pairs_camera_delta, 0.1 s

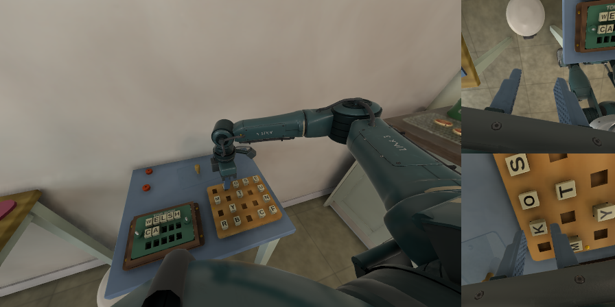R -18 102 561, 0 76 65, 27 62 -73, 32. L -411 89 232, -1 76 65, 100 3 -2, 44. Base. Camera 502, 0 -76 -65

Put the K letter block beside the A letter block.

R: position x=+0 y=+14 z=+10 rotation rx=-0.1 ry=+0.4 rz=+0.3 | L: position x=+0 y=+0 z=+0 | base forward=+0 left=+0 turn_left=+0.0
